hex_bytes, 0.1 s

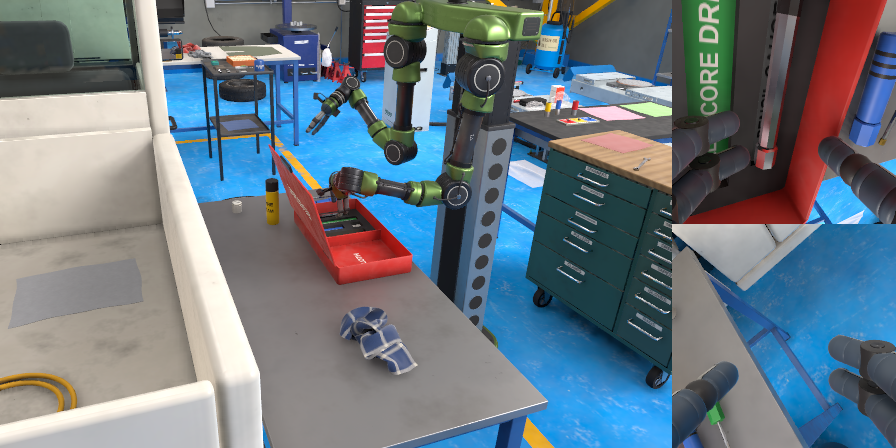R -87 665 2229, -63 76 -14, 16 30 94, 56, tips 0 -38 145, 12 36 147, -12 36 147. L 21 823 1839, -6 87 48, -38 -47 80, 46, tips 0 31 146, 12 -36 148, -12 -29 147. Base. Camera 1703, 1 44 90, 100 -2 0

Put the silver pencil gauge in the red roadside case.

7FF8037FD8008008008D280080080080080080080080080081C87B7BC87281F7FCA678007BE7F08008567F1800800800800800800
